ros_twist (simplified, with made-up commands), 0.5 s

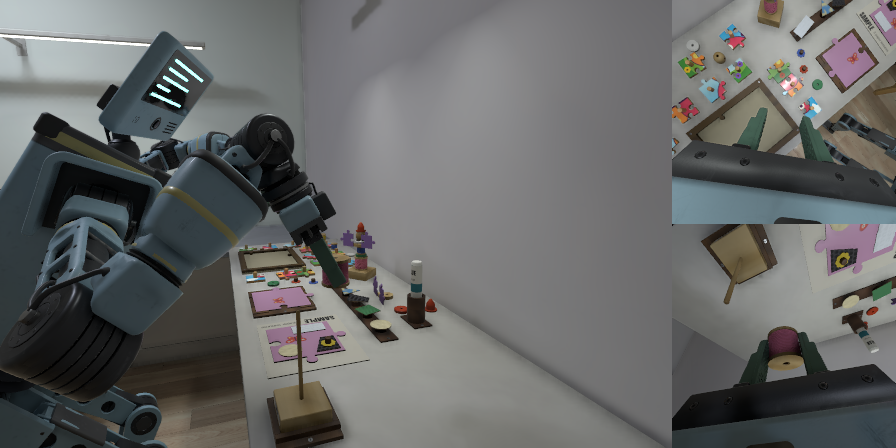R 372 -571 198, 42 -19 -89, 40 92 0, 40. L 526 146 226, 20 -41 -89, -90 -43 -1, 46. Base. Camera 105 -1025 359, 51 85 -17, 85 -52 -2

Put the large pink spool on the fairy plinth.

right_twist: {linear: {x: -0.180, y: -0.013, z: -0.001}, angular: {x: 0.00, y: 0.00, z: 0.00}}
right_gripper: {position: 0.036}
left_twist: {linear: {x: 0.000, y: 0.000, z: 0.000}, angular: {x: 0.00, y: 0.00, z: 0.00}}
left_gripper: {position: 0.046}
cmd_vel: {linear: {x: 0.000, y: 0.000}, angular: {z: 0.000}}
